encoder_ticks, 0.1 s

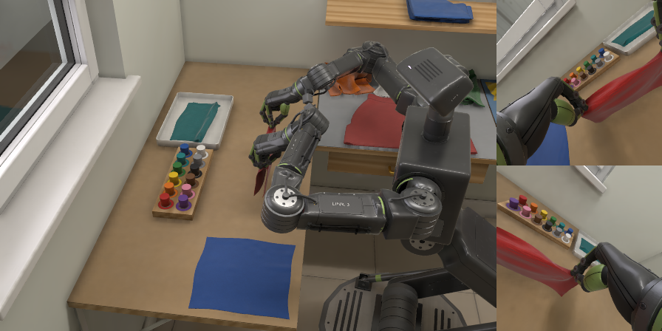R joints 99 56 -84 123 -120 76 -114, 495 -178 148, 18 5 -98, 98 8 18, 0, tips 13 42 122, 24 45 124, 7 55 123, -10 43 56, -22 42 51. L joints 96 24 -79 118 54 -102 91, 464 26 146, 16 -2 -99, -98 -7 -16, 0, tips 14 -44 121, 24 -43 123, 5 -55 123, -10 -43 56, -22 -42 51. Torso joints 219. Base. Camera 131 1248 1141, 23 -75 -62, -96 -29 -1
3177,2683,1097,3444,682,2912,755,0,13,42,122,24,45,124,7,55,123,-10,43,56,-22,42,51,3140,2317,1148,3390,2665,890,3087,0,14,-44,121,24,-43,123,5,-55,123,-10,-43,56,-22,-42,51,219,0,0,2048

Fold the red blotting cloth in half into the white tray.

3172,2741,1103,3449,689,2880,710,0,18,63,112,18,33,118,6,47,119,-10,43,55,-21,42,51,3164,2258,1123,3360,2665,887,3123,0,18,-61,113,19,-35,119,5,-48,120,-10,-43,56,-21,-41,51,221,0,0,2048
